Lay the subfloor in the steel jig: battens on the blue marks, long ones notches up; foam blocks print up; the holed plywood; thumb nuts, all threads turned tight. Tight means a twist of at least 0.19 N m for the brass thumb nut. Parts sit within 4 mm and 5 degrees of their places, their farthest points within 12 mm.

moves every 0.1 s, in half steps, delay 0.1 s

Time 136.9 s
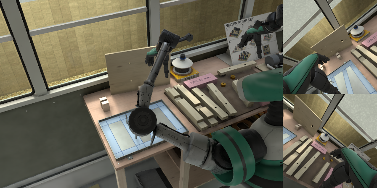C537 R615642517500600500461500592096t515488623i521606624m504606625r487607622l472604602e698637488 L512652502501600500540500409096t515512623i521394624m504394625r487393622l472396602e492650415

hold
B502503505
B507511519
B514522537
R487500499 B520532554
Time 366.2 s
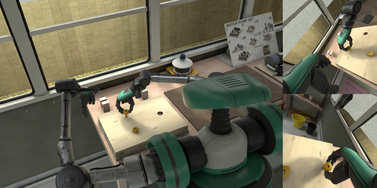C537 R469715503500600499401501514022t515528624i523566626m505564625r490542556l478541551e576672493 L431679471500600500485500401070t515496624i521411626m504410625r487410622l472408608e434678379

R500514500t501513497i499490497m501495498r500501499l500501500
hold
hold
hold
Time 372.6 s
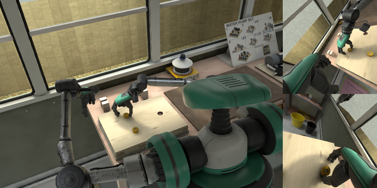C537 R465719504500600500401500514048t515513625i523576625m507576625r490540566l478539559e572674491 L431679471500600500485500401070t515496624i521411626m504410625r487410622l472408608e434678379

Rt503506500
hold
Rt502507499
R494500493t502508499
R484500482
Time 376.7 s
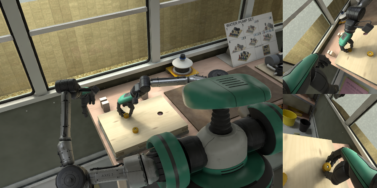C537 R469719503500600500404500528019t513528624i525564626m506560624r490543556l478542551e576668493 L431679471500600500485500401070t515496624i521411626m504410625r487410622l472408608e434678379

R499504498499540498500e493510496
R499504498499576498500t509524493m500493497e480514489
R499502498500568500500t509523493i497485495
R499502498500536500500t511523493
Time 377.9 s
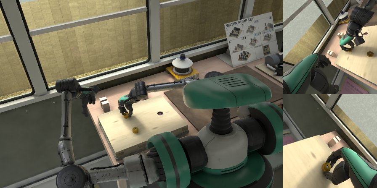C537 R469719504500600500437500578017t510528623i524563626m506557623r490543556l478542551e570668489 L432678471500600500485500401070t515496624i521411626m504410625r487410622l472408608e434678379

hold
R494502495500504500500
hold
hold
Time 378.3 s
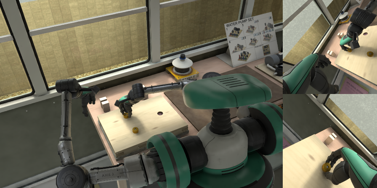C537 R469719504500600500442500582018t510528624i525563626m506558623r490543556l478542551e568668488 L432678471500600500485500401070t515496624i521411626m504410625r487410622l472408608e434678379

Rt514520495i497487496m500497499
Rt506508499i498495499m500499500
Rt500499500i500501500m500501500
hold
Rt502498500i500502500m500502500
Rt502499500i500503500m500502500
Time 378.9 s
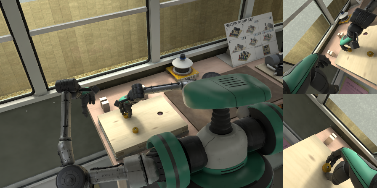C537 R469719503500600500443500582021t508525624i525564626m506559623r490543556l478542551e568668488 L431679471500600500485500401070t515496624i521411626m504410625r487410622l472408608e434678379

Rt503497500i500506500m500505500
Rt505495500i500510500m500511501r500499502l500499501
Rt506495500i499509499m500513501r500498506l500498503
R500500500t506496500i499507499m500508501r500498504l500498505
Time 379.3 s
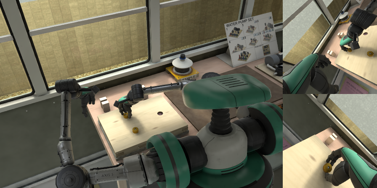C537 R468719503500600500442500582036t513520624i524573625m506570624r490542558l478541552e568668488 L431679471500600500485500401070t515496624i521411626m504410625r487410622l472408608e434678379

R501500502500498500500t505498501i499502500m500502501r500498506l501498506
R500500500500468500500i500498501r500499505l501499505e523502514
R500500500500430500500l501499504
R502500501500406500500t501500500i500497500
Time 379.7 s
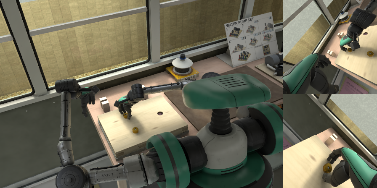C537 R468719503501600500426501567039t518519625i524573626m506572625r490540565l478539558e571669490 L431679470501600500485500401070t515496624i521411626m504410625r487410622l472408608e434678379

R503500503500398500500t499501500r500500501e535532521
R501500504501398502500t498504500i500498500m500499500e515530510
R499498502501400502500t498509498i500496499m500497499r500500499l500500499e495522497
R501500502499404502500t498501500i500501500m501500500r500500499
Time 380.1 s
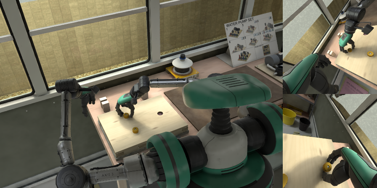C537 R469719503501600500401501513035t517521625i524571625m506572625r490540565l479539559e575674493 L431679471500600500485500401070t515496624i521411626m504410625r487410622l472408608e434678379

R501498502500406500500t498499500i500501500r500500501l500500501e447508467
R500500500501426502500t499502501i500496501m500496501
R498496499502460501500t499509500i500490500m500490500
R499500498t501516496i499492498m499492497r500500499l501500499
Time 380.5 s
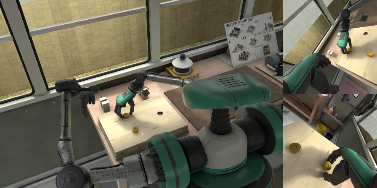C537 R468719503500600500410500457026t515526625i524568626m506567626r490540566l478539560e566676487 L431679471500600500485500401070t515496624i521411626m504410625r487410622l472408608e434678379

Rt503531488i498486495m499487494r500500497l501500497
Rt505542479i497480491m499485491
Rt505536483i497480493m500487494r500500497l501500497
R499496498500520500500t506537482i497476491m500486494r500500497l501501497e521488515
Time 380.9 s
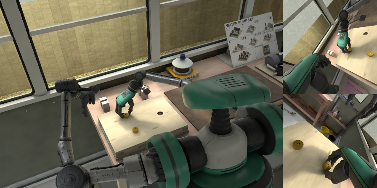C537 R468719504500600500410500456017t513532623i524568625m506560622r490540563l479539557e565676486 L431679471500600500485500401070t515496624i521411626m504410625r487410622l472408608e434678379

R501496498500556500500t508537481i497474490
R501498496498564501500t509538480i496473490m499485493r500500497l500500498
R501498496499540502500t510533485i495478492m499488495r500500497l500500498
Rt512525491i496483495m500491497l500500498
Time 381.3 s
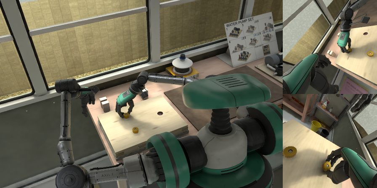C537 R468719503500600500401500486014t507533622i524565625m505560623r490540560l479539554e573672492 L431679471500600500485500401070t515496624i521411626m504410625r487410622l472408608e434678379

Rt515526490r500501497l500501498
Rt516527490l500501498
Rt512521493i497487496m500494498
Rt503507498i498495499m499498499r500500501l500500501
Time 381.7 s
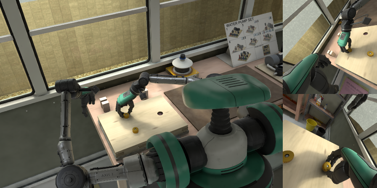C537 R468719504500600500401500488015t508532623i526565625m506560623r490541557l479541551e574672492 L431679471500600500485500401070t515496624i521411626m504410625r487410622l472408608e434678379

Rt499499500i499500500m499500500
Rt499499500i499501500m500501500r500499501
Rt500499500i500502500m500502500l500499500
Rt501499500i500502500m500503500
Rt503493500i500506499m500507500r500500502l500499501
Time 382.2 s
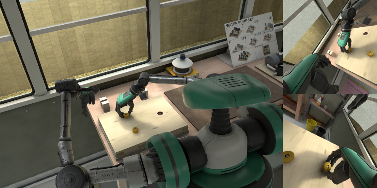C537 R468719503500600500401500488020t506530623i525567626m506562624r491540558l478540553e574672492 L431679471500600500485500401070t515496624i521411626m504410625r487410622l472408608e434678379

Rt506490501i499507500m500509501r500500502l501499502
Rt508492501i499504500r500501505l501500505
Rt505497501i499500500r500500504
Rt503498501i500501500m501504501r500499503l500500503
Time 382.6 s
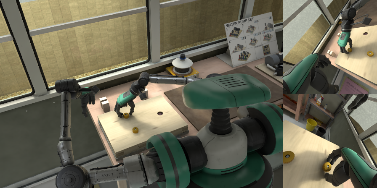C537 R468719503500600500401500488036t513521624i524573625m506570624r491540562l479539556e574672492 L431679471500600500485500401070t515496624i521411626m504410625r487410622l472408608e434678379

R502490499t501497500i500503500m501506501r500500502l500500502
R503482495r500500502l500500502
R508472485500494500500m500503500
R514472469500490500500r499500502
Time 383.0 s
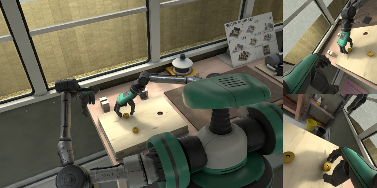C537 R469716502500600500401500487043t515518624i524576625m507576625r491540565l479539559e574671492 L431679471500600500485500401070t515496624i521411626m504410625r487410622l472408608e434678379

R523478450499482498500e522484510
R531488433499476498500e529488513
R535496421500472500500
R537500419500470500500
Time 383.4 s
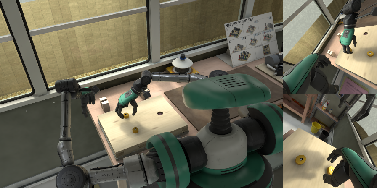C537 R474713492500600500403500475043t515518624i524576625m506576625r490540566l479539560e580669495 L431679471501600500485500401070t515496624i521411626m504410625r487410622l472408608e434677379

R533506426499474498500
R528510438498478499500
R519518457498484499500
R512524476e505508503
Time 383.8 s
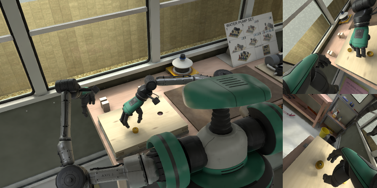C537 R480714478500600500409500459043t515518624i524576625m506576625r490540566l479539560e583671496 L431679471501600500485500401070t515496624i521411626m504410625r487410622l472408608e434677379

R504524491500496500500e502504501
R501518498t500502500i500497500m500497500
R500510500t500508500i500492500m500492500
Rt500511500i500488500m500488500
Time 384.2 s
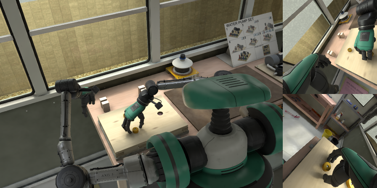C537 R481719476500600500410500456041t515519624i524574625m506575625r490540566l479539560e584672497 L431679471500600500485500401070t515496624i521411626m504410625r487410622l472408608e434678379

Rt500511500i500488500m500488500
Rt500509500i500494500m500495500
Rt501499500i499497499m500498500
Rt502515495i498490496m500494497r500501498l500500499
